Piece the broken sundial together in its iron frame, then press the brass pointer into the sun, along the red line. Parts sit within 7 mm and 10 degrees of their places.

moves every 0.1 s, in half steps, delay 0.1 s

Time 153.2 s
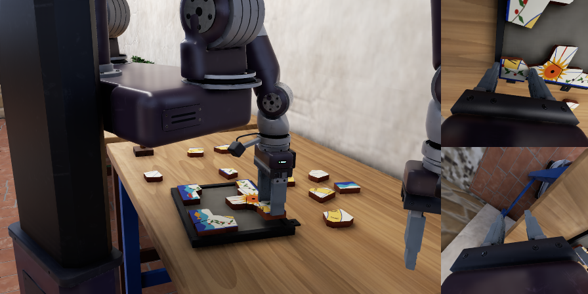C517 R569575365500600500405500532043e552452379 L529596455501600500473500596061e493481467

L498500502
L498504502500502500500
L498506502
L500508500
L500510500
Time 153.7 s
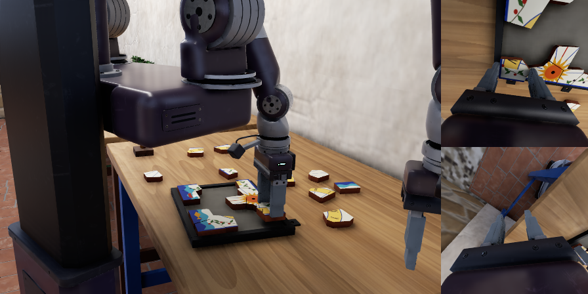C517 R569575365500600500405500532043e552452379 L529598455500600500474500597061e493482467

L498510500
L498510502
L500508502
L500506500
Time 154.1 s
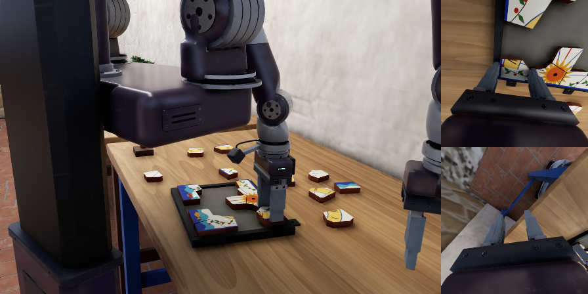C517 R569575365500600500405500532043e552452379 L529601455501600500474500597061e494484467

L502502498
hold
hold
hold
L498498502500500500510
